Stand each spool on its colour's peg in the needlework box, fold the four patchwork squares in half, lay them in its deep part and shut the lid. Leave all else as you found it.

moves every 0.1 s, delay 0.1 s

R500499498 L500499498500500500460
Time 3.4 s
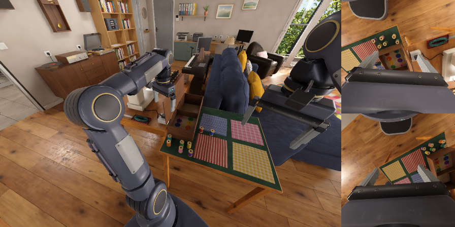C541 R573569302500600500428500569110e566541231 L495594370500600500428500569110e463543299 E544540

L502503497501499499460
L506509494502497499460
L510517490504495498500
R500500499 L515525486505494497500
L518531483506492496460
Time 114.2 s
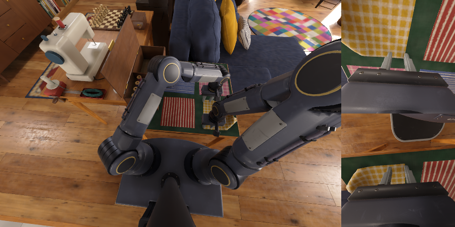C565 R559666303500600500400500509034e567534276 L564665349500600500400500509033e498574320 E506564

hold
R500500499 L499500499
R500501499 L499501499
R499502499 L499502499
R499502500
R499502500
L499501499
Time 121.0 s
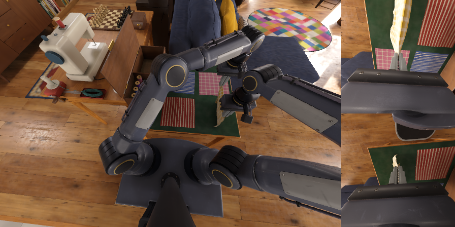C565 R566623303500600500400500509002e594539234 L572623348500600500400500509002e502566311 E506564

R499499499
hold
hold
R499500499
L498499499
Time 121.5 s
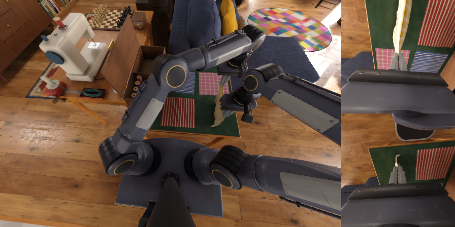C565 R567623303500600500400500509002e594540234 L572623348500600500400500509002e503566311 E506564

R498500499 L497499499
R498500499
hold
hold
hold
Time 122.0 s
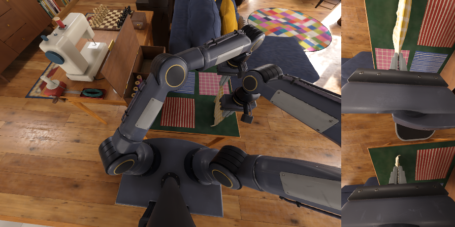C565 R566623303500600500400500509002e594540234 L571623348500600500400500509002e502566311 E506564

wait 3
R496496500 L497496500
R493492500 L493492500
R489487500 L488487500
R484485500 L484486500
R478489501 L479489501
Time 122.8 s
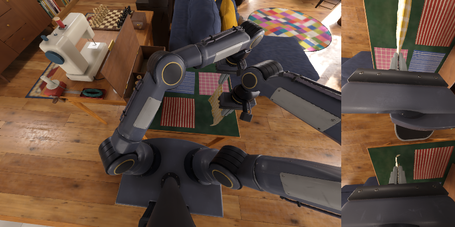C565 R563619303500600500400500509002e594540234 L568619348500600500400500509002e500564311 E506564

R475496501 L475495501
R482507501 L481506501e482492505
R492516500 L491515500e491500506
R504521499 L505521498e504507505
R513520498 L513521498e513511503
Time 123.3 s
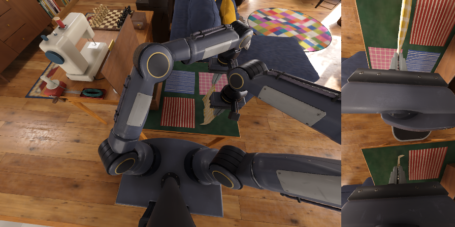C565 R556622304500600500400500509002e591537239 L561622349500600500400500509002e492558312 E506564

R518520497 L518521497e518515502
R519519497 L518519498e518516502
R519519497 L519519497e519517501
R519520498 L519519497e519518501
R519520498 L519520498
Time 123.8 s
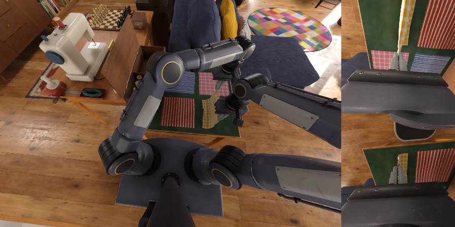C565 R565632303500600500400500509002e590537238 L570632348500600500400500509002e499566313 E506564

R519519498 L519520498
R518518497 L518519498
R516517497 L516517497
R513514498 L513514498
R511511498 L511511498
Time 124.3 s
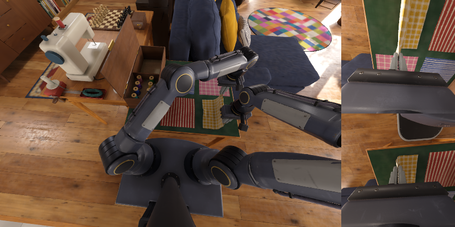C565 R575642302500600500400500509002e587536241 L580642347500600500400500509002e509576313 E506564

R509508499 L508508499
R506506499 L506506499
hold
R500500499 L500500499
R499499499
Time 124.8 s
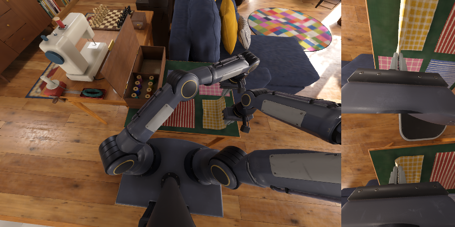C565 R578646302500600500400500509002e585535244 L583646347500600500400500509002e513581312 E506564

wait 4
R499498499
hold
hold
hold
R495501500 L495500499
R491502500 L491502500
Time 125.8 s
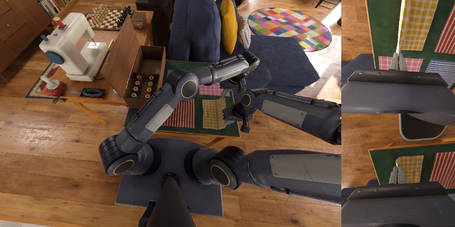C565 R578646302500600500400500509002e586535244 L583646347500600500400500509002e513581312 E506564

R487504500 L486504501
R484506500 L483506501
R481508501 L481507501
R479509501 L480509501
R480511501 L480511501
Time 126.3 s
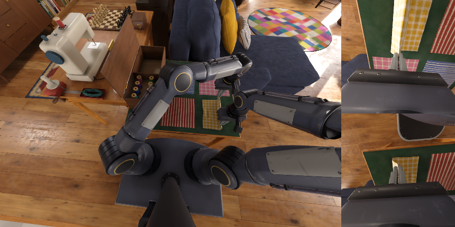C565 R572648302500600500400500509002e583533249 L577649348500600500400500509002e507575315 E506564

R482513500e482496524 L481513501
R483516501 L483515501
R485517501 L485516500
R487517500 L487517500
R490516500 L490516500
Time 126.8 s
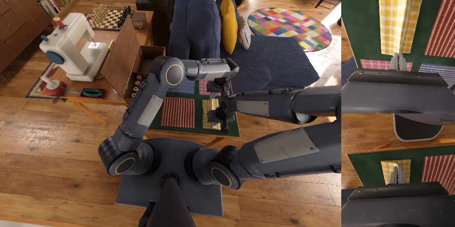C565 R563656303500600500400500509002e574532262 L568657348500600500400500509002e500572318 E506564

R491515500 L491515500
R493512500 L492512499
R495508499 L494509500
R496506499 L496506500
hold
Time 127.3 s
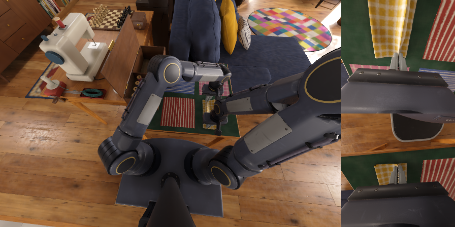C565 R559664303500600500400500509002e567533273 L564664348500600500400500509002e499573319 E506564

R498501499 L499500499
hold
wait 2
R500499500500500500522 L499499499500500500522
hold
R499499499
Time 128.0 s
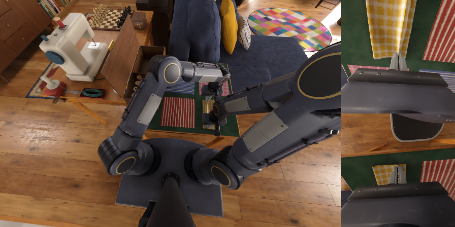C565 R559665303500600500400500509002e567534274 L564665349500600500400500509002e499573320 E506564

hold
hold
hold
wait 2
R499495500500500500510 L499494500500500500510
R498489500 L498489500
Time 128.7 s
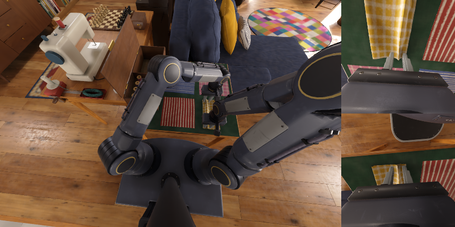C565 R559665303500600500400500509024e567534274 L564665348500600500400500509024e499573320 E506564

R495483499 L496482500
R491479499 L492479499e489489500
R486480501 L485480500e484487501
R481483502 L480484501
R480487501 L480487502
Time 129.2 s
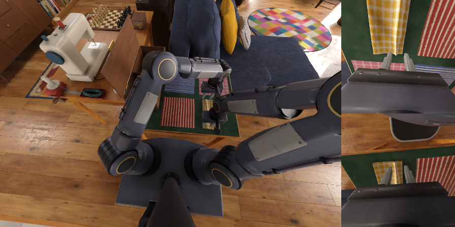C565 R555657304500600500400500509034e570532265 L560657349500600500400500509034e494568319 E506564

R482490500 L483489501
R487493500 L487493500
R490495500 L491495500
L495497500
R498499499 L497498499
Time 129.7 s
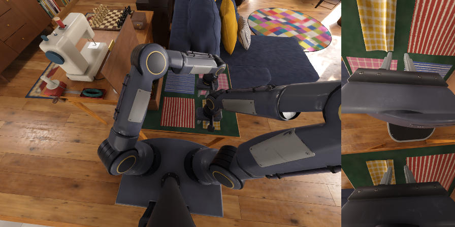C565 R548652304500600500400500509034e569531262 L553652350500600500400500509034e488563319 E506564

hold
hold
R496501500 L496501500
R491503500 L491502500
R486505501 L484504501
